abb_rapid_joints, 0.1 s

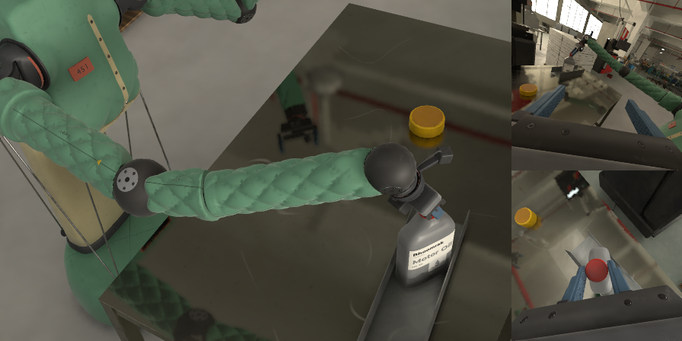R joints 89 13 -62 40 -93 83 -42, 1116 -76 1090, 20 46 -87, 92 -40 0, 39. L joints 7 50 47 133 -61 76 -5, 475 451 1237, 54 -83 -13, -82 -55 17, 110. Torso joints 596. Camera 1382 -904 2141, -43 53 -73, 84 53 -12
T_ROB_R: MoveAbsJ [88.8,13.0,-61.8,39.5,-92.8,83.4,-42.0], vmax, fine, tool0;
T_ROB_R: g_MoveTo 38.5;
T_ROB_L: MoveAbsJ [7.0,49.5,46.5,132.5,-60.9,76.2,-5.1], vmax, fine, tool0;
T_ROB_L: g_MoveTo 110.0;
Set_torso [595.9];

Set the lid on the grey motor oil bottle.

T_ROB_R: MoveAbsJ [88.1,15.3,-63.7,46.0,-96.6,79.5,-26.8], vmax, fine, tool0;
T_ROB_R: g_MoveTo 34.9;
